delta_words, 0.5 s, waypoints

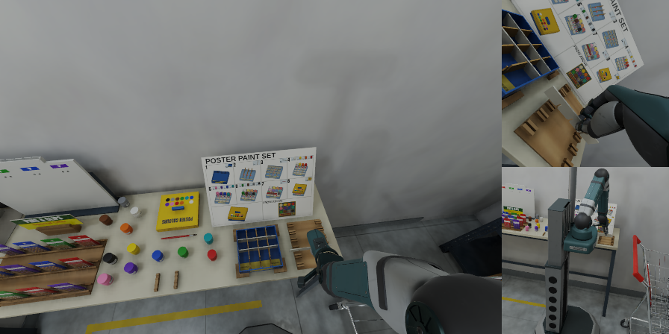R 222 742 235, 25 96 12, -13 -9 99, 0, tips 16 42 124, 21 54 125, 5 54 125. Base. Head 83 52. Camera 825, 0 78 62, 100 0 0

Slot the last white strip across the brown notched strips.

R left 2 tipaway 0 open 1t502519492i499488495m500493497 B401500501
